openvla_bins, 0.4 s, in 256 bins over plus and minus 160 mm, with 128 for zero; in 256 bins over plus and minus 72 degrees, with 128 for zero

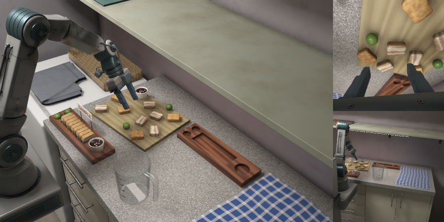R -141 -37 1479, 41 84 35, 39 -51 77, 64. Base. Camera 979, 0 -80 -60

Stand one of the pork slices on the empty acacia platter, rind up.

136 134 148 130 137 128 149 128 128 128
